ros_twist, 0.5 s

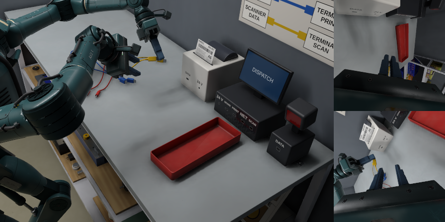R 491 53 231, 57 48 -67, -3 -80 -60, 33. L 591 195 183, 29 -62 -73, -2 -77 64, 7. Base. Camera 409 -850 754, 16 78 -61, 98 -18 3

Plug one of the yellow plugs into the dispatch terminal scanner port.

right_twist: {linear: {x: 0.064, y: 0.134, z: -0.039}, angular: {x: 0.13, y: -0.08, z: -0.03}}
right_gripper: {position: 0.033}
left_twist: {linear: {x: -0.017, y: -0.063, z: 0.014}, angular: {x: -0.24, y: 0.03, z: 0.01}}
left_gripper: {position: 0.000}
cmd_vel: {linear: {x: 0.000, y: 0.000}, angular: {z: 0.000}}
